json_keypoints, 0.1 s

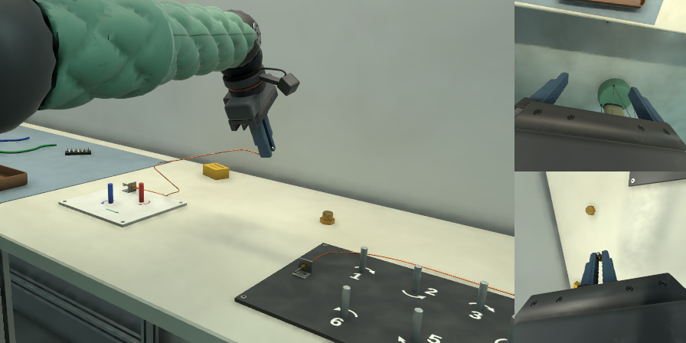R 1162 -194 152, 45 -1 -89, -85 -30 -43, 8. L 658 385 221, 0 0 -100, 0 -100 0, 110. Camera 464 -759 346, 74 62 -26, 65 -76 5
{"right": {"points": [1108.2, -191.9, 258.8, 1174.6, -189.3, 157.9, 1150.4, -198.0, 145.7]}, "left": {"points": [658.0, 384.9, 341.1, 657.8, 319.8, 221.2, 657.8, 449.8, 221.0]}}

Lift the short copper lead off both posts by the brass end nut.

{"right": {"points": [1119.4, -212.8, 206.5, 1190.7, -211.5, 109.4, 1174.6, -218.2, 99.6]}, "left": {"points": [658.2, 385.1, 340.7, 658.2, 320.1, 220.7, 658.1, 450.1, 220.7]}}
